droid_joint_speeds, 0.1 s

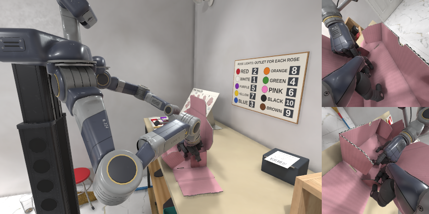R joints 55 51 -87 94 64 -57 -62, 509 -129 37, 43 -10 -90, 7 99 -7, 0, tips 18 35 106, 20 50 105, 6 46 62, -10 43 56, -22 42 51. L joints 28 69 -104 81 88 -38 -44, 482 -9 2, 18 0 -98, -3 100 -1, 32, tips 18 -15 108, 15 -81 110, 6 -44 74, -10 -40 66, -22 -39 60. Torso joints 566. Base. Camera 229 -733 414, 19 96 -21, 98 -20 -2

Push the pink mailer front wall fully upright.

[0.19, -0.12, -0.06, 0.09, 0.03, 0.15, -0.22, 1.00, 0.000, 0.000, 0.000, 0.000, 0.000, 0.000, 0.000, 0.000, 0.000, 0.000, 0.000, 0.000, 0.000, 0.000, 0.000, 0.28, 0.40, 0.18, 0.48, 0.19, -0.29, 0.16, 0.68, -0.015, -0.031, 0.002, 0.010, 0.047, -0.018, 0.000, 0.000, 0.000, 0.000, 0.000, 0.000, 0.000, 0.000, 0.000, -0.005, 0.000, 0.000, 0.00]
